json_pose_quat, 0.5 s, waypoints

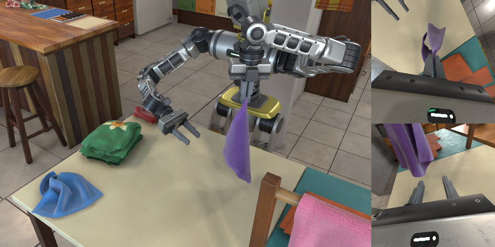R 477 26 984, 10 95 -31, 99 -10 0, 46. L 439 194 1185, 0 0 -100, -63 78 0, 4. Base. Camera 1223 538 1659, -67 -48 -56, -59 81 1
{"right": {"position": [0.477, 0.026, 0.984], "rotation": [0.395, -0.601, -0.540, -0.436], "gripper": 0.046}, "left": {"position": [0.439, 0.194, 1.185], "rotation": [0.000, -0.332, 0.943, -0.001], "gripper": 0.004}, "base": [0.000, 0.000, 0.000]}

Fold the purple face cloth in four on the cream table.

{"left": {"rotation": [0.001, -0.331, 0.944, -0.001], "gripper": 0.000}}
